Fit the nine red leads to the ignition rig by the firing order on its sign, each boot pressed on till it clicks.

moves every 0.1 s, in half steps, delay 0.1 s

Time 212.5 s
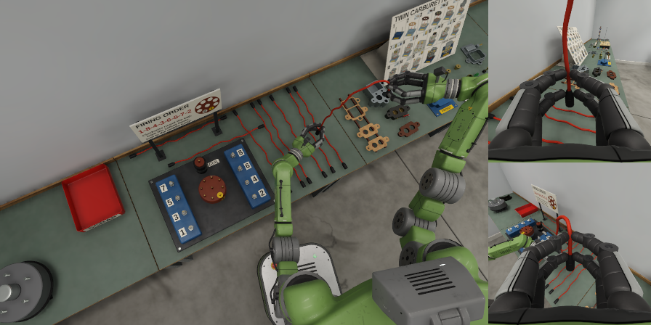C570 R631707392412541526528500596002t518492648i518510648m482512646r482490645e666721312 L590783388566508575575503434003t518507649i518487648m482486646r482514647e551780263

Lt500482491i500523488m500520492r500479491
Li500523488m500520492r500479491
Lt500482491m500518492r500482492
hold
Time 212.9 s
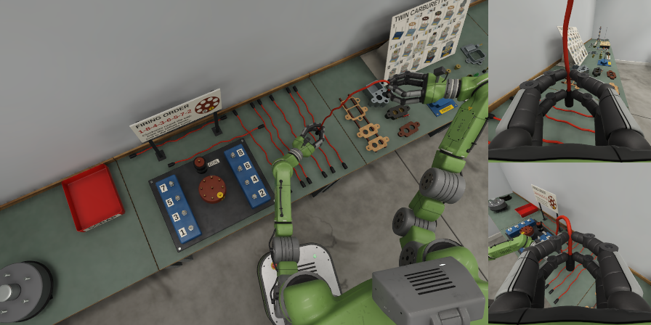C570 R631707392412541526528500596002t518492648i518510648m482512646r482490645e666721312 L590783388566508575575503434003t518507648i518488648m482488646r482510646e551780263

R490506492501502502500 L493488493498502501500t500481490i500525487m500519491r500482491
R460530481503506508500 L472460480495504503500m500520491r500481491
R434550467505508511500 L454434468493506507500i500526487r500480491
R421558459506508513500e479552473 L444420461491508508500t500479489i500528485m500522489r500479489e481474496
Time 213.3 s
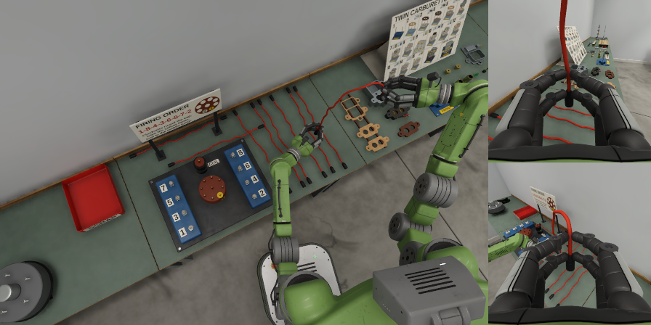C570 R626712390412537529532500595002t518492648i518510648m482511646r482490645e664727310 L587777385567511573574503432003t518507648i518488648m482488646r482510646e550778262

R417560457506508513500 L443416459488508508500t500477487i500531483m500525487r500476487
R417566457505512514500 L441416460488508508500t500475486i500534481m500528485r500473485
R419566459505510514500 L443416462490508510500t500473484i500536478m500530483r500471483
R419568459505508514500 L444418461490508510500t500476487i500532482m500526486r500474486
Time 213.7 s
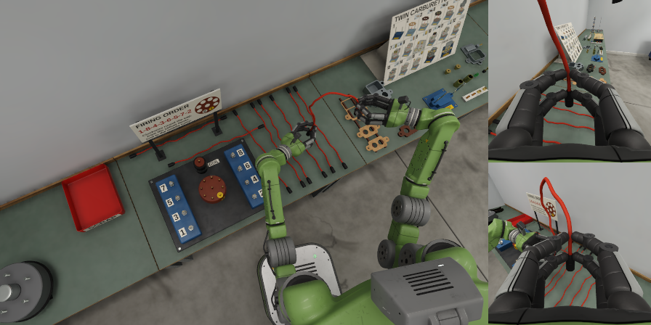C570 R608725382412527538539499592002t518492648i518510648m482511646r482490645e655750297 L574760377570521568569502428003t518507648i518488648m482489646r482510646e546771262

R420566460505508514500e480554467 L444420461490506507500t500481490i500526487m500520491r500480491e465506541
R422562464503504512500e483532468 L437430461492502506500t500482491i500525488m500517492r500483492e462520543
R423562465504500509500 L427446460495498506500t500481490i500526487m500518491r500482491e465498519
R430558468505496507500e488532475 L420464460497490502500t500480489i500527486m500520490r500480490e469494494
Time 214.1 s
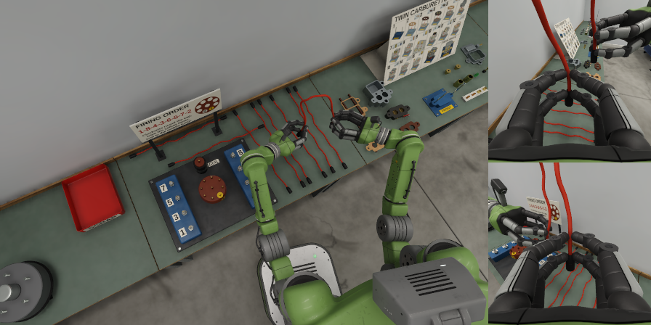C570 R590739375411518542543500590002t518492648i518510648m482511646r482490645e648766284 L560744369570529565568501426003t518507648i518488648m482490646r482509646e539769267

R436550473502490503500e491510487 L414478459498482501500t500479489i500528485m500521489r500479489e473512485
R440542476500486500500e493498493 L407490459503476501500t500478488i500529484m500522488r500478488e476520472
R441546477499484498500 L403502460504474499500t500477487i500531483m500523487r500477487
R442546479499482496500 L401506461505472497500i500532482m500524487r500476487
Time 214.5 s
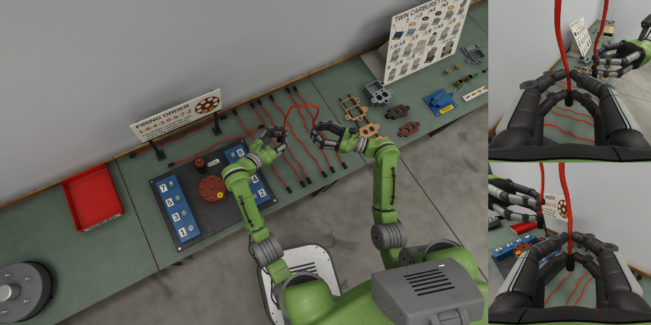C570 R575750369408516535536500593002t518492648i518510648m482511646r482490645e644771277 L540741360560529575578501437003t518507648i518488648m482490646r482509646e533771263

R442544482499482496500 L401506461505472497500t500476486i500533481m500525486r500475486
R442542482501482497500 L401506461504472499500t500475486i500534480m500527485r500473485
R443542481501482497500 L401506461504470499500t500474485i500535479m500528484r500472484
R443542481499482496500 L401506461506470498500t500473484i500536478m500529483r500471483
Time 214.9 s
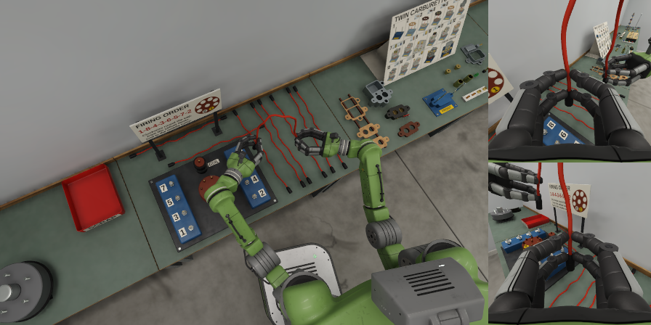C570 R562760365404519522522499597002t518492648i518510648m482511646r482490645e641773280 L517742352543526587589502455003t518507648i518488648m482490646r482509646e531775255

R443544481498482497500 L402506463506472498500
R443544481499482498500 L399506462505472497500
R442544482501482497500 L399506462505470497500
R442542482499482496500 L402506463504470499500
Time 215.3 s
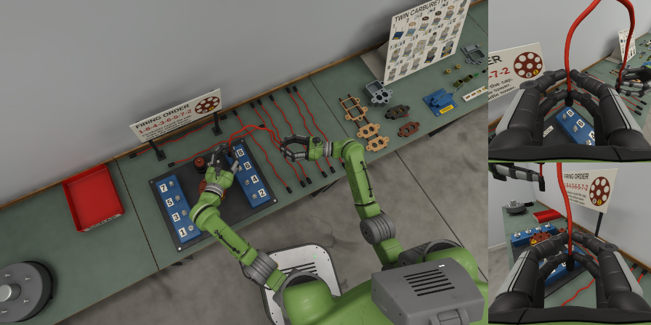C570 R548770361403521508509500600002t518492648i518510648m482511646r482490645e637775284 L494743344524521595597501476003t518506648i518488648m482490646r482509646e528777249

R443540481499484496500 L406506465504472499500
R446538481499486498500 L417514467504474499500
R451536485500488500500 L433524473504478499500
R456530489501492502500 L453538481502484499500
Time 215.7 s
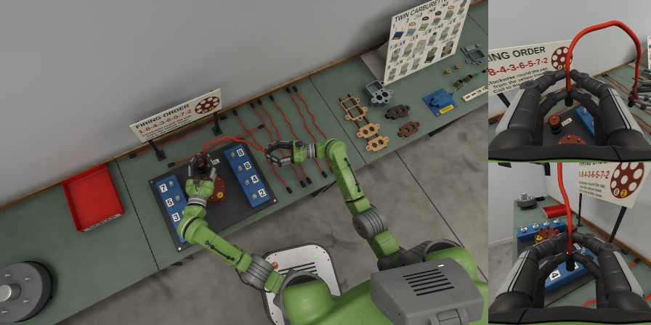C570 R535780357403523496496500600002t518492648i518510648m482511646r482490645e631775289 L474746337505518598600501495003t518506648i518488648m482490646r482509646e526779245

R460524491501496504500 L473546489502490499500
R464522493499498506500 L488556493
R466520496499500506500 L501562497
R466518496500502507500 L503564498
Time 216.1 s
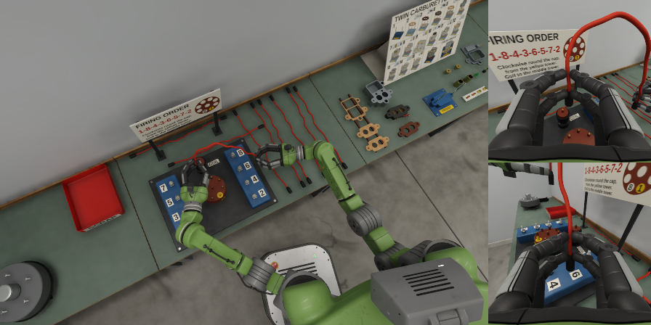C570 R526785355402520493493500600002t518492648i518510648m482511646r482490645e626776292 L468758335499518598600500501003t518506648i518488648m482490646r482509646e528783242

R468518495500502507500 L503564498
R467518494500502507500 L503564498
R465516495500500507500 L504566499
R466518496500500507500 L503566501
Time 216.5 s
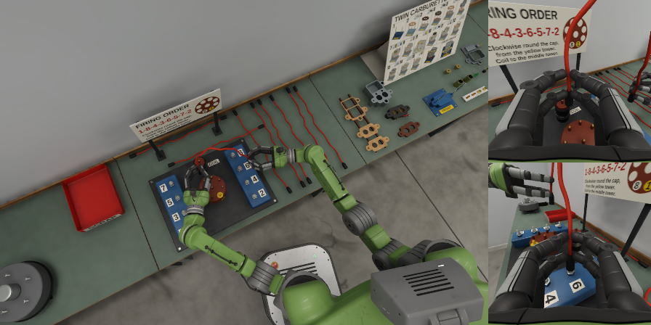C570 R518790355401515494494500600002t518492648i518510648m482511646r482490645e622778293 L468772335499517598600500501003t518506648i518488648m482490646r482509646e532789240

R468518495500502507500 L502562499
R472516495499502506500 L502556499
R475512495499500506500 L503546498
R483508497 L503532498
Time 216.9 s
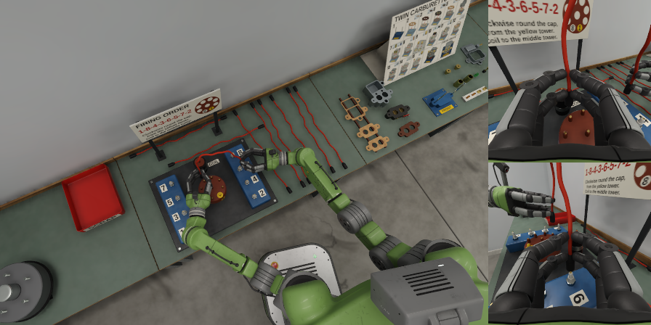C570 R510794354401510494494500600002t518492648i518510648m482511646r482490645e618779295 L468786335499517598600500501003t518506648i518488648m482490646r482509646e535793239

R492504498501500502500 L503520498
R498500497
R501500497 L502500499
L502498499
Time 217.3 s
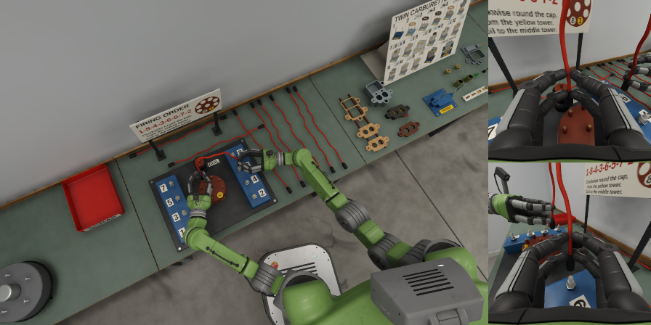C570 R508795354401509494494500600002t518492648i518510648m482511646r482490645e616779296 L468790335499517598600500501003t518506648i518488648m482490646r482509646e536794238

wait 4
R506496498 L506496498
R507496500
L504496499
hold
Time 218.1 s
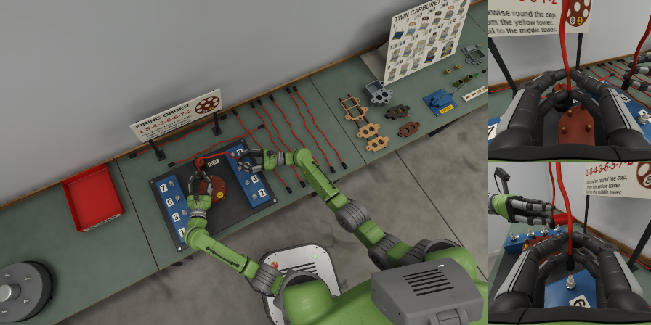C570 R509795354401509494494500600002t518492648i518510648m482511646r482490645e616779296 L469790335499517598600500501003t518506648i518488648m482490646r482509646e536794238

hold
R503508498 L503510498
R503518498500502500500 L506520498
R504520499 L506522498
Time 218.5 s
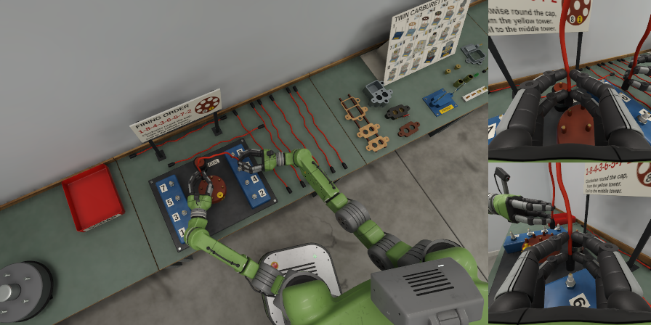C570 R509796354401509494494500600002t518492648i518510648m482511646r482490645e616779296 L469792335499517598600500501003t518506648i518488648m482490646r482509646e537794238

R504520499 L506522498
R502520499 L503520498
R502516499 L503518498
R502516499 L502524496
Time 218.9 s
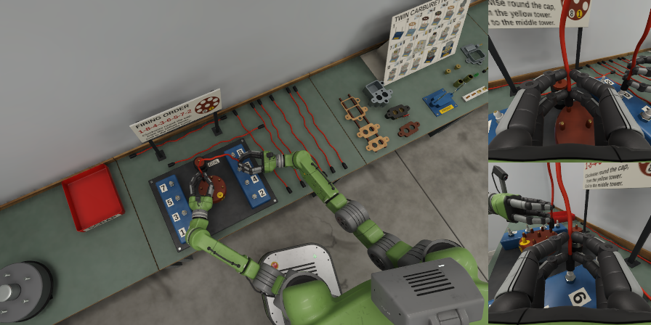C570 R509801354401509495495500600002t518492648i518510648m482511646r482490645e616781296 L469795335499517599600500501003t518506648i518488648m482490646r482509646e538795238

R502516499 L504530495497500499500
R502518499 L503532493
R502514499 L501522497m500529483r500472483
R502510499
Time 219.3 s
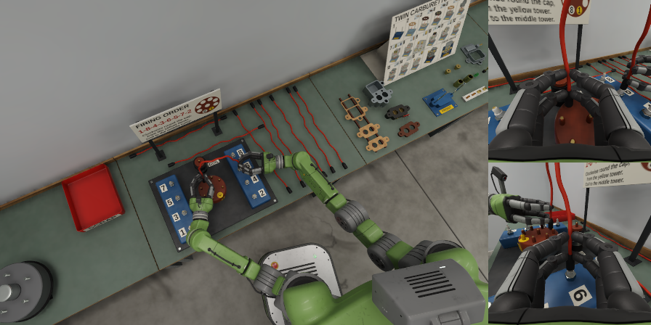C570 R509803354400508495495499600002t518492648i518510648m482511646r482490645e616782297 L469798334499516599600501501003t518506648i518488648m482490645r482509646e538796237

hold
hold
R502522499499500498500t500534477i500454465m500458470r500540471 L502528499t500465475i500547464m500540471r500461470
R502534499t500539471i500450456m500453461r500545463 L502538499t500461470i500552456m500545463r500456463
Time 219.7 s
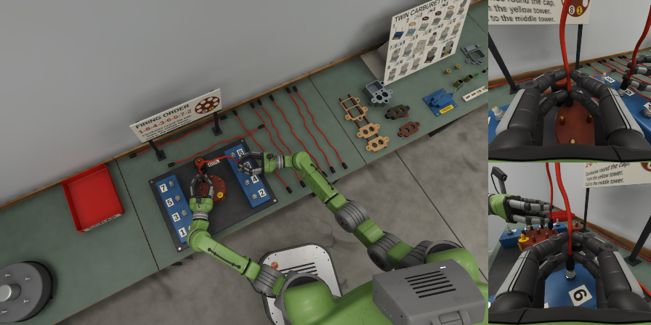C570 R509803354400508495495499600002t518492648i518510648m482511646r482490645e616782297 L469798334498516599600501501003t518506648i518488648m482490645r482509646e538796237

R503542498i500449455m500452460r500546462 L503546501t500460469i500552455m500546462r500455462
R502544499 L501552502
R500546500 L501554502r500455461
R500546500
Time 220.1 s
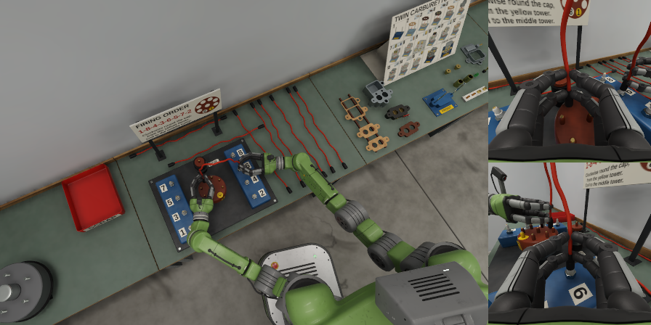C570 R509805354400506495495498600001t518493647i518510647m482511646r482491645e615782298 L470798334498514599600502501002t518506648i518488648m482490645r482509645e538797237

hold
hold
R500528500 L500526507
R500512500 L500510507
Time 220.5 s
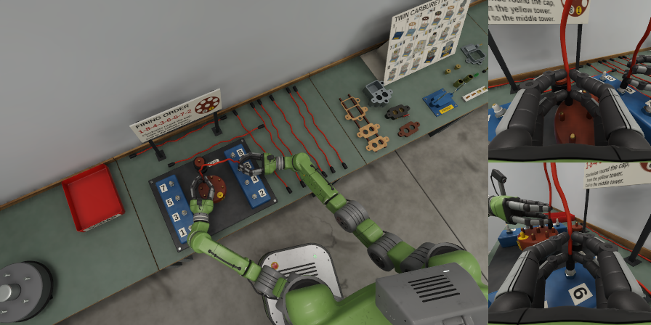C570 R509805354400506495495498600001t518493647i518510647m482511646r482491645e615782298 L470799333498514599600502502002t518506648i518488648m482489646r482509646e538797237

R500502500 L500502507
R502496499 L502496506
R502494499 L503494505
hold
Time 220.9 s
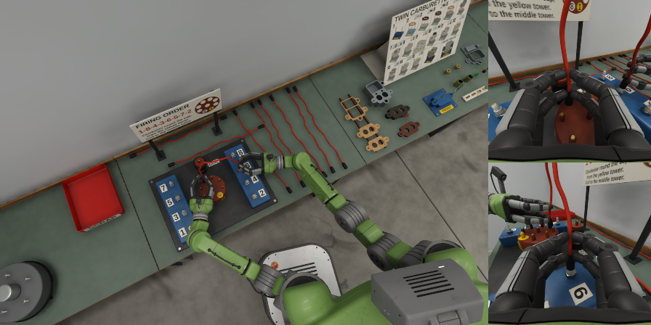C570 R509804354401509495495500600001t518493647i518510647m482511646r482491645e616783296 L469799334499518598600500501002t518506648i518488648m482489646r482509646e538797237

L502494503
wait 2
Rt500535474i500453461m500456465r500542467 Lt500464473i500549460m500543466r500458466
R503498501t500518488i500471481m500473484r500525485 L502496503t500481487i500531481m500526485r500475485
Rt500497497i500498496m500498497r500500498 Lt500504497i500504496m500502498r500500498
R504500499t500489499i500509499m500508500r500490501 L502498503t500512499i500493499m500492501r500510501
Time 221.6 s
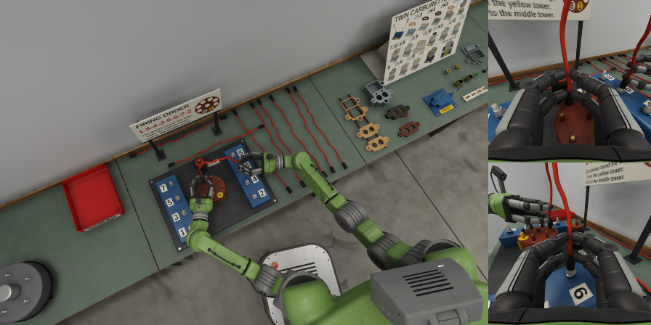C570 R509804354401509495495500600002t518492647i518510647m482511646r482491645e616782296 L469799334499518598600500501002t518507648i518488648m482489646r482509646e539796237

R507500500t500488500i500511500m500509500r500489501 L503500501t500513499i500491499m500490501r500511501
R514500500i500512502m500509502r500490502 L505500497t500512501i500489501m500489502r500512502
R525500498t500496501i500505501m500504501r500496501 L504498488t500504500i500495500m500495501r500505501
R535494498t500500501i500501500m500500501r500500501 L501496477t500499501i500499501m500499501r500501501
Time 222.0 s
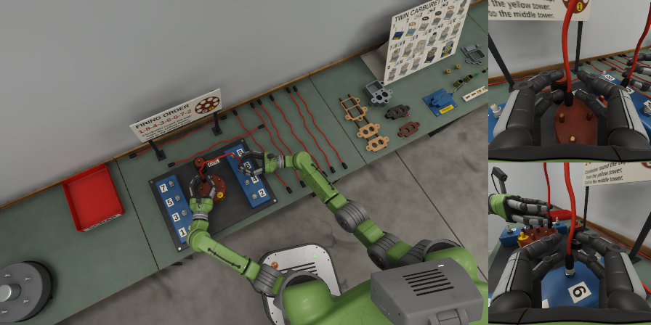C570 R510804354401509495495500600022t518480646i518519646m482519646r482481646e617783296 L470799334499518598600500501022t518520646i518482646m482481646r482519646e539796237

R548484499i500498500r500502500 L501492466t500498500m500501500r500498500
R559478501 L502486457
R569476502499502498500 L504480449i500501500m500501500
R570474503495504493500t500498500i500502500m500502500r500498500 L504476446
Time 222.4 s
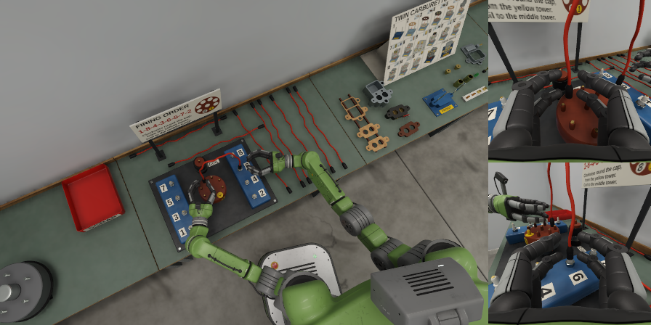C570 R520802355401509495495500600023t518480647i518520647m482519647r482481647e623785293 L469798327499518598600500501023t518519647i518480647m482480647r482520647e541796235

R567480503492506488500t500492500i500508500m500508500r500492500 L504474449
R564488502490510482500i500509500m500509500r500491500e531488471 L503476454e504498495
R562498502487514477500 L502482467
R557504502486516473500 L501488480
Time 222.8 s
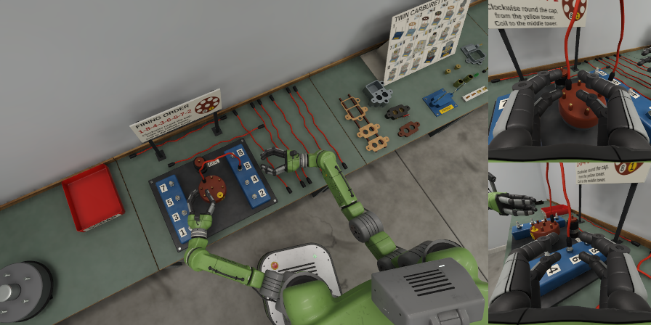C570 R535798356402518500501505600034t518474647i518525647m482525647r482475647e631784286 L470793316499518598600500501023t518519646i518481647m482481647r482519647e543796232

R556508503485518471500i500501500 L500492490
R556506503484518470500 L502496496
R556506503484518470500
R556506503485518471500
